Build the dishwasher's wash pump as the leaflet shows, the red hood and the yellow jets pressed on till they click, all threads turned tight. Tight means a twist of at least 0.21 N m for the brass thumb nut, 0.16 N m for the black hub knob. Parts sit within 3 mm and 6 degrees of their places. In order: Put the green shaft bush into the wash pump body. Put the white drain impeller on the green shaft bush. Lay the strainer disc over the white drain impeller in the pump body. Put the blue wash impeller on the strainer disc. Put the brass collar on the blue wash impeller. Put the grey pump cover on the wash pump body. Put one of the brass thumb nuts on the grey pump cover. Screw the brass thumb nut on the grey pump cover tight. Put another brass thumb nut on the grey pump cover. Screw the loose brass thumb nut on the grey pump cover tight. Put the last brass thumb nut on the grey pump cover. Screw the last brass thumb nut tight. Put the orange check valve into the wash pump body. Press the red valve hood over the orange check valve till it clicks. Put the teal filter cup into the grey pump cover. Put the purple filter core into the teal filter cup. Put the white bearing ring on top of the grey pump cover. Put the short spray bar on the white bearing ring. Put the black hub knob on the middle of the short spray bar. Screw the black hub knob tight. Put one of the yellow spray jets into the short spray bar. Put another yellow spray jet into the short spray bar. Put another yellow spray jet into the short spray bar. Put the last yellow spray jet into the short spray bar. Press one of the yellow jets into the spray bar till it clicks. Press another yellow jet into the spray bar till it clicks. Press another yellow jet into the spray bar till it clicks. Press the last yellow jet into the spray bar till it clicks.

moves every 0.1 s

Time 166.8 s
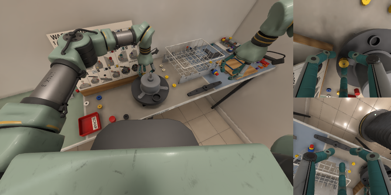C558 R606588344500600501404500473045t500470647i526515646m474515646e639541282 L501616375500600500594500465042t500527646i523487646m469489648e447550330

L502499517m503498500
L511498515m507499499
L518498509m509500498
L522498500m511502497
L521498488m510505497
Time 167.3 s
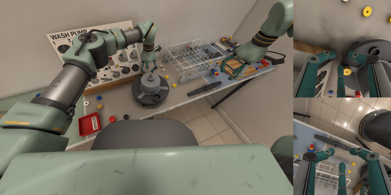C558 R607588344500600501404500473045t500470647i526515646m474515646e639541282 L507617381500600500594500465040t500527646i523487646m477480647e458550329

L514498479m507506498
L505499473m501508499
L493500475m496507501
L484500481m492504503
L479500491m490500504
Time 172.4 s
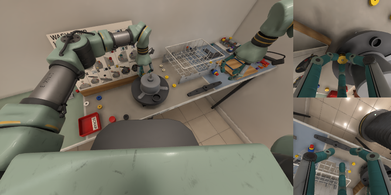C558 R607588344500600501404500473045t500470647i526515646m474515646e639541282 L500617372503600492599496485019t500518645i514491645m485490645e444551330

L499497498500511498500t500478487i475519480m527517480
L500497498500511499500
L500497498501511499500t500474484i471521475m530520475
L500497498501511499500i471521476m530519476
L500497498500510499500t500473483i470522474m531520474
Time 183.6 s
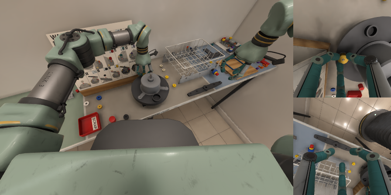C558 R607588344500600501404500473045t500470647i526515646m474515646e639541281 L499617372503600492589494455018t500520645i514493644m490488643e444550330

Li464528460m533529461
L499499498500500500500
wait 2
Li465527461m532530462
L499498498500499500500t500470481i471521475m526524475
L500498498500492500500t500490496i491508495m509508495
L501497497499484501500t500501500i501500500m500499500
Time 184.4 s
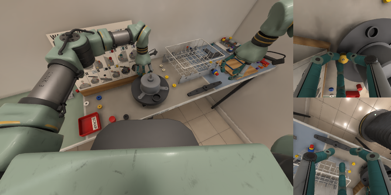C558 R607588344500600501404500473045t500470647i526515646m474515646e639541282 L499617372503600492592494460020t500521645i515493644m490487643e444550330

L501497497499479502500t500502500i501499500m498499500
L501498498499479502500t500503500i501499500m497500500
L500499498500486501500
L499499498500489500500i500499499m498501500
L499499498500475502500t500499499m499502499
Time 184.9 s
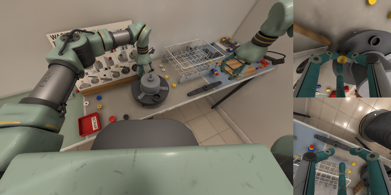C558 R606588344500600501404500473045t500470647i526515646m474515646e639541282 L500616372503600492599495486027t500524645i518491644m487484644e444550330

L499499498499461503500m499503499
L499499498499467503500t500499500
hold
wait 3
Lm501502500
Li498500499
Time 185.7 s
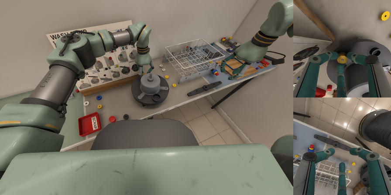C558 R606588344500600501404500473045t500470647i526515646m474515646e639541282 L500616372503600492598499520026t500523645i518491644m486486643e444551330

hold
Lm502501499
Li498500499
hold
hold
Li497501500
hold
hold
Lm502501499
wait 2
Li498501499
Lm503501499
Lt500499502i503497502m493501503
Lm492501503
Lt500498501
Lt500495500i502499501
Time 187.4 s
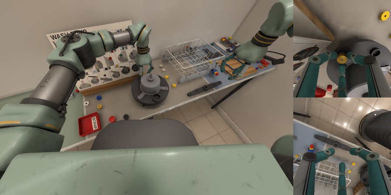C558 R606588344500600501404500473045t500470647i526515646m474515646e638541282 L500616372503600492598499520030t500521647i520488646m479487646e444551330

Lt500492497i491506496m509506496
Lt500478488i472516482m528517483
Lt500466475i459524463m541524464
Lt500461468i456525453m543525455
L499497498500501499500t500462470i458525456m541524457
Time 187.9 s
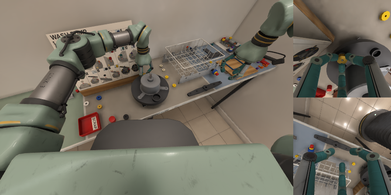C558 R606588344500600501404500473045t500470647i526515646m474515646e638541282 L500617372503600492598499520019t500517645i513489644m485490644e444551330

L499497499500505499500t500466474i464525463m537523464
L499497498500508499500t500470480i469524472m533521472
L499497498501510499500t500472481i471523474m531520474
L499497498501511499500t500468477i468526468m536521468
L499497498500511499500t500465473i464528462m539523462
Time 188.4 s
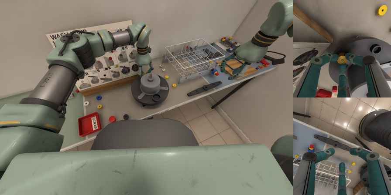C558 R606588344500600501404500473045t500470647i526515646m474515646e639541282 L500617372503600492600497507019t500518645i513489644m484491644e444551330

L499497498500511499500t500461469i462529456m542524456
L499497498500511499500
L499497498501512499500
L499497498501511499500
L499497498500511499500
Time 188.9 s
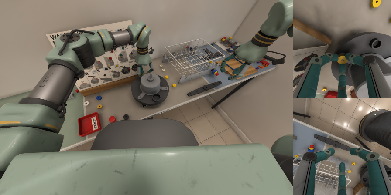C558 R606588344500600501404500473045t500470647i526515646m474515646e639541282 L500617372503600492599496490019t500517645i513489644m485491644e444550330

L499497498500511499500
L499497498500511499500i463530456
L499497498501511499500
L499497498500511499500
L499497498500508499500
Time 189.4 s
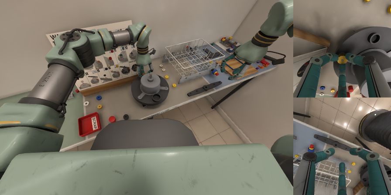C558 R606588344500600501404500473045t500470647i526515646m474515646e639541282 L500617372503600492596495473019t500518645i513489644m484492644e445549330

L499497498500506499500i464531457
L499497498500504499500
L499497498500504499500
L499497498500504499500
L499497498501504500500
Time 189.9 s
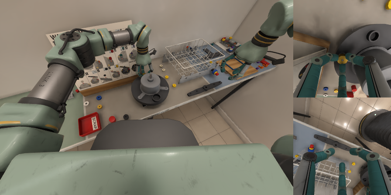C558 R606588344500600501404500473045t500470647i526515646m474515646e639541282 L500617372503600492594494467019t500518645i513489644m484492644e445549330

L499497498501504500500i465532457m542523457
L499497498500505499500
L499497498500505499500
L499497498500504499500
L499497498500504500500
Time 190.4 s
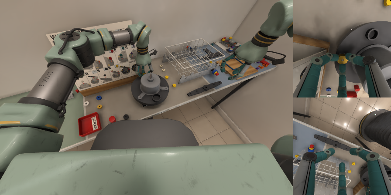C558 R606588344500600501404500473045t500470647i526515646m474515646e639541282 L500617372503600492592494462019t500518645i513489644m484492644e445549330

L499497498500504500500t499461469i465533457m542522458
L499497498500505499500
L499497498500505499500
L499497498500504499500
L499497498500504500500
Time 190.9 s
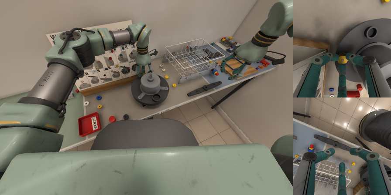C558 R606588344500600501404500473045t500470647i526515646m474515646e639541282 L500617372503600492590494457019t500518645i513490644m484492644e445549330

L499497498500504499500
L499497498500504499500t499461468i466534457
hold
hold
Lt499461468m541521459
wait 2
Lt499473483i472524474m529515479
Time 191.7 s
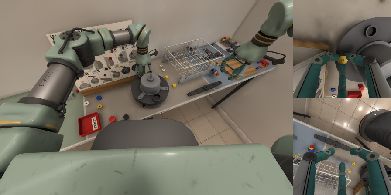C558 R606588344500600501404500473045t500470647i526515646m474515646e639541282 L500617372503600492588493454019t500518645i513490644m485492644e445549330

L500496498t500495498i495505498m506503498
L500495498t500501500i501500500m499500500
L499492497t500502500i502499500m499499500
L498484497t500503499i503500499m499499499
L496475496t500504499i502500499m498499499
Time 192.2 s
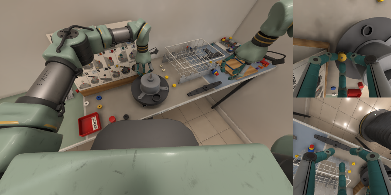C558 R607588344500600501404500473045t500470647i526515646m474515646e639541282 L500613372504600492588493453025t500522645i516489644m482491644e444547330

L488466493t500504500i504499500m497498500
L477462488t500504501i505498502m496497502e477480497
L463465482i505498502m496497502
L452474476500500500500t500502501i504499502m497497502
L446485473t500502501i503499501m498498501
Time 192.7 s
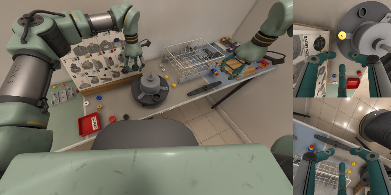C558 R606588344500600501404500473045t500470647i526515646m474515646e638541282 L485599365504600492588493453037t500527646i522487646m477487646e430538327

L446496473
L456510478
L468521483i501500500
L482525490
L491521495
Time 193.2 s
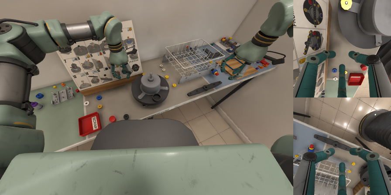C558 R607588344500600501404500473045t500470647i526515646m474515646e639541282 L470605358504600492588493453039t500528647i524486646m477486646e411540321

L497512497
Lm499500500
L499500499
hold
L499499499
hold
B500502506
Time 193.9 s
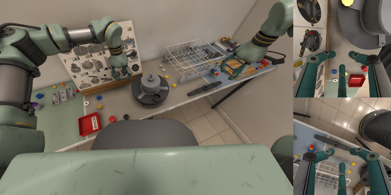C558 R607588344500600501404500473045t500470647i526515646m474515646e639541282 L470608357503600492588493453039t500528647i524486646m476486646e410542321

B500505518
B500508531
B500511542
B499514552
B499517561
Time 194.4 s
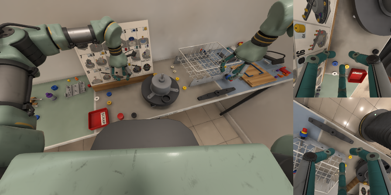C558 R606588344500600501404500473045t500470647i526515646m474515646e638541282 L469608357503600492588493453039t500528647i524486646m476486646e409542321

B499519568
B499520574
B499520577
B499520577
B499520576
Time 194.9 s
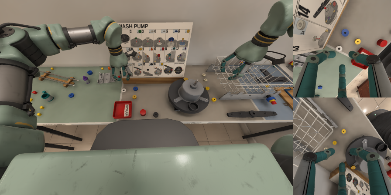C558 R607588344500600501404500473045t500470647i526515646m474515646e639541282 L469608357504600492588493453039t500528647i524486646m476486646e410542321

B499520572
B499518567
B499516559
B499513550
B499510539
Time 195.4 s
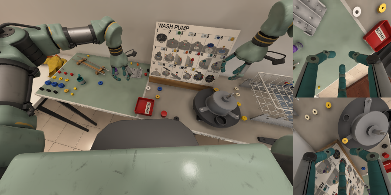C558 R607588344500600501404500473045t500470647i526515646m474515646e640541282 L470608357504600492588493453039t500528647i524486646m476486646e411542321

B500507527
B500504514
hold
hold
hold
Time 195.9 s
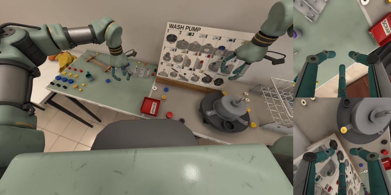C558 R607588344500600501404500473045t500470647i526515646m474515646e639541282 L470608357504600492588493453039t500528647i524486646m476486646e410542321

hold
hold
hold
L487501499500497500500t500497499i497502499m503501499
L474503500501492500500t500489496i487507495m513507495
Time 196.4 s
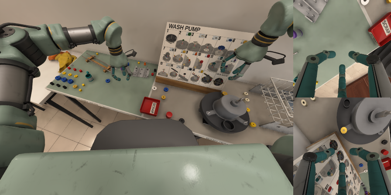C558 R607588344500600501404500473045t500470647i526515646m474515646e639541282 L469608357503600492588493454038t500527646i524487646m476487646e409543321

L453506501501484500500t500496499i495503499m505503499
L437508501501476501500t500489496i487508494m513508494
L426509501501469501500t500505502i506496503m494496503
L422510502502465501500
L422510502502462502500t500508503
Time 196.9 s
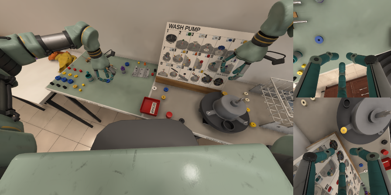C558 R607588344500600501404500473045t500470647i526515646m474515646e639541282 L441612359505600495599494491028t500523645i518489645m482489645e391546309

L422510502502460503500
L423511502501460503500
L422511503501460503500i501500500
L422510503501461502500
L423510502500464502500
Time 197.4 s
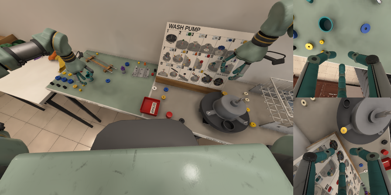C558 R607588344500600501404500473045t500470647i526515646m474515646e639541282 L405617361503600500585498552036t500526646i522487647m478487646e377550296

L428509502500469502500
L436508502500475502500
L453506501500482502500
L469503500500489502500
L484501500
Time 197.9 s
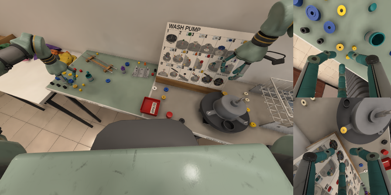C558 R607588344500600501404500473045t500470647i526515646m474515646e639541282 L379621362501600500560500580036t500526646i522487647m478487646e375552292

L492500500501498501500
L497499499
hold
L500498499500500500500
hold
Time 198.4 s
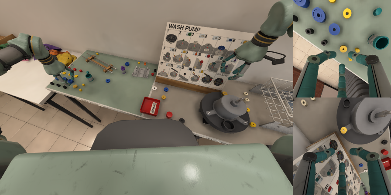C558 R607588344500600501404500473045t500470647i526515646m474515646e639541282 L376622362500600500559500581036t500526646i522487647m478487646e374552292

L501499499
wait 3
L501498498
hold
hold
L501499499
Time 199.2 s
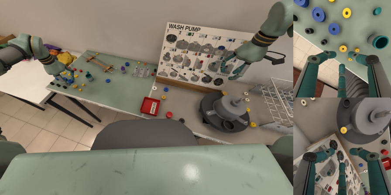C558 R607588344500600501404500473045t500470647i526515646m474515646e639541282 L377622362500600500559500581036t500526646i522487647m478487646e374552292

hold
hold
L500508501
L500518502
L500527502
L500529501
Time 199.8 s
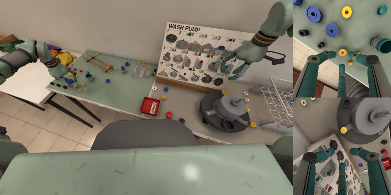C558 R607588344500600501404500473045t500470647i526515646m474515646e639541282 L377629363500600500558500581036t500526646i522487647m478487646e375555293

L501526500
L500519499
L500511499
L500505499
hold
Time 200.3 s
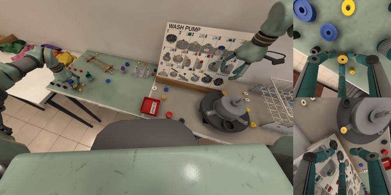C558 R607588344500600501404500473045t500470647i526515646m474515646e639541282 L377636364500600500559500581036t500526646i522487647m478487646e377560294

L501500499
hold
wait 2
Lt500496500i496502500m503502500
L500499499t500495500m504503500
Lt500495500i496503500
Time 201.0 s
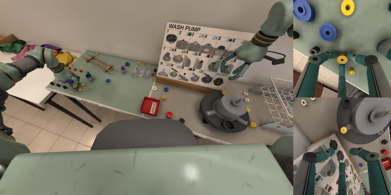C558 R607588344500600501404500473045t500470647i526515646m474515646e639541282 L377637364500600500559500581030t500523646i520488647m480488647e377560295

Lt500495500i496503500m504503500
Lt500495500i496503500m504502500
L500497498t500501500i498501500m504502500
L501488498t500497499i495502498m504502498
L502476498t500491496i489506494m510506494
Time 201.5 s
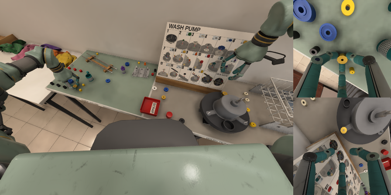C558 R607588344500600501404500473045t500470647i526515646m474515646e639541282 L377636363500600500559500581024t500520647i518490647m483490647e377560294

L509463497500498500500t500486494i483509491m515509491
L519456494500494500500t500487494i484509491
L531458490500488500500m515509492
L542465487500481500500
L554474484500474500500
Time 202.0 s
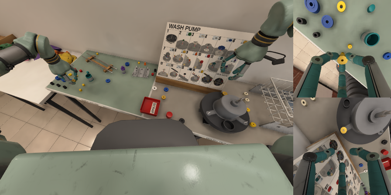C558 R607588344500600501404500473045t500470647i526515646m474515646e639541282 L387619361500600500547500588021t500519646i516491646m484491646e374551291

L563481482500468500500
L570489480499463500500
L573494479499459499500
L574496479500457499500
L574496479500456500500
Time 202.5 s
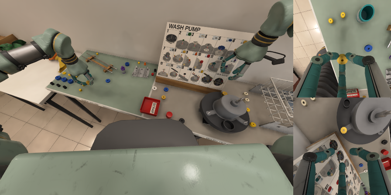C558 R607588344500600501404500473045t500470647i526515646m474515646e639541282 L419614352500600500491499600021t500519646i516491646m484491646e377552295

L574497479500457500500
L574497479500460499500
L569498480500465499500
L561498482500471499500
L546498486500480500500
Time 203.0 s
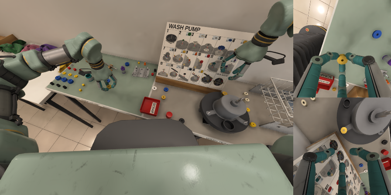C558 R607588344500600501404500473045t500470647i526515646m474515646e639541282 L451613343500600501437499577021t500519646i516491646m484491646e390558308

L531498490500487500500
L516498494
hold
hold
L498499499499500499500
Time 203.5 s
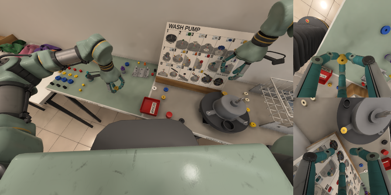C558 R607588344500600501404500473045t500470647i526515646m474515646e639541282 L460613341500600501428499569021t500519646i516491646m484491646e395560313

hold
hold
hold
B500499495
L499499499501500500500t500487494i486510492 B500498485
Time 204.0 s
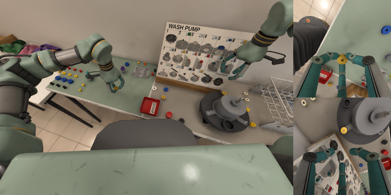C558 R607588344500600501404500473045t500470647i526515646m474515646e639541282 L460613341500600500428500569021t500519646i516491646m484491646e395560312

B500497474
B500496463
B500495454
B500494445
B500493438
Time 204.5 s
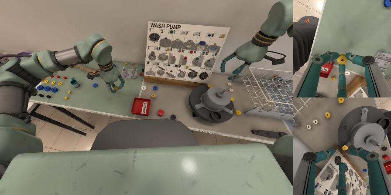C558 R607588344500600501404500473045t500470647i526515646m474515646e639541282 L460613341500600500428500569021t500518646i516492646m484491646e395560312

B500493431
B500492427
B500492423
B500491421
B500491420
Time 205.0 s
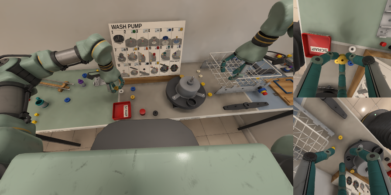C558 R607588344500600501404500473045t500470647i526515646m474515646e641541278 L460613341500600500428500569021t500518646i516492646m484491646e398560316

Li485508492m514510492 B500491421
B500492423
B500492427
B500493433
B500494440
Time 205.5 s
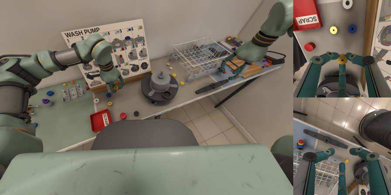C558 R607588344500600501404500473045t500470647i526515646m474515646e639541282 L459613341500600500428500569021t500519646i516491646m483491646e395560312

B500494448
B500495457
B500496467
B501498477
B501499487
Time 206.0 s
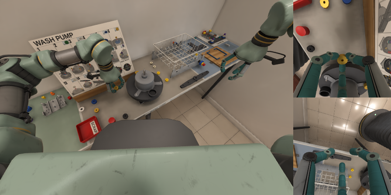C558 R606588344500600501404500473045t500470647i526515646m474515646e638541282 L459613341500600500428500569021t500519646i516491646m483491646e394560313

hold
hold
hold
hold
hold
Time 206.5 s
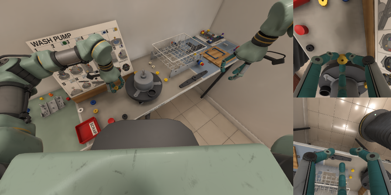C558 R607588344500600501404500473045t500470647i526515646m474515646e639541282 L460613341500600500428500569021t500519646i516491646m483491646e395560312

L500498499
hold
hold
hold
L507496496
L518492493
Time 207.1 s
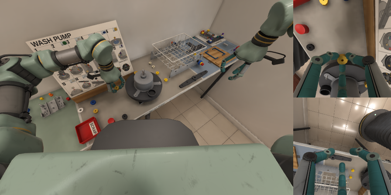C558 R607588344500600501404500473045t500470647i526515646m474515646e639541282 L461612340500600500428500569021t500519646i516491646m483491646e396560313

L534487489
L545483487
L550481485
L548483485t500487493i486509492m515509492
L539493488
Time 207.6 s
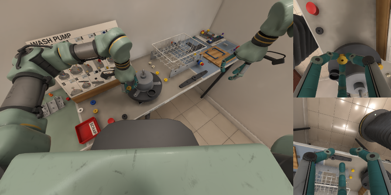C558 R607588344500600501404500473045t500470647i526515646m474515646e639541282 L481605335500600501428500569021t500518646i516491646m483491646e411557322

L528504491
L515512494
L506514496
L501511498
L500507498
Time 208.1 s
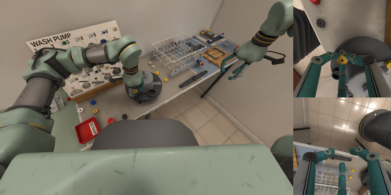C558 R607588344500600501404500473045t500470647i526515646m474515646e639541282 L488611333500600500428500569021t500518646i516491646m483491646e418561324

hold
hold
hold
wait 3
L497498500
hold
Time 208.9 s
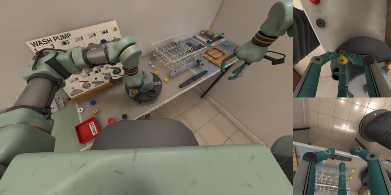C558 R607588344500600501404500473045t500470647i526515646m474515646e639541282 L487611333500600500428500569021t500518646i516491646m483491646e418561324

hold
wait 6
L499502499
L499504499
L499505498
L499504498
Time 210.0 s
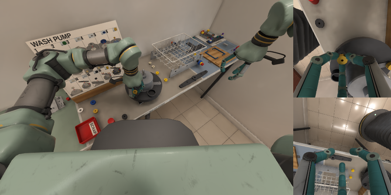C558 R607588344500600501404500473045t500470647i526515646m474515646e639541282 L487612333500600500428500569021t500518646i516491646m483491646e418562324

L499504499
L499503499
L499502499
hold
hold
